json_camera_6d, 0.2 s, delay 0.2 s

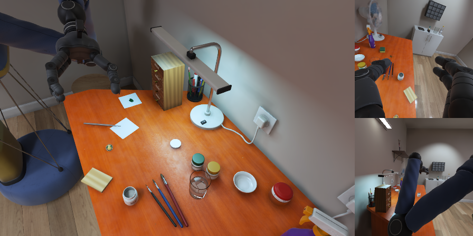R -230 -74 533, 32 88 -34, -88 14 -46, 110, tips 0 -70 177, 15 62 178, -15 62 178. Camera 1441, 4 -70 -72
{"arm": {"position": [-0.230, -0.074, 0.533], "rotation": [0.359, -0.446, -0.820, -0.877, 0.138, -0.459], "gripper": 0.110, "thumb": [0.000, -0.070, 0.177], "index": [0.015, 0.062, 0.178], "middle": [-0.015, 0.062, 0.178]}}

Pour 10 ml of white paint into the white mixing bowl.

{"arm": {"position": [-0.213, -0.005, 0.557], "rotation": [0.500, -0.277, -0.820, -0.769, 0.294, -0.568], "gripper": 0.083, "thumb": [0.000, -0.057, 0.177], "index": [0.015, 0.046, 0.178], "middle": [-0.015, 0.046, 0.178]}}
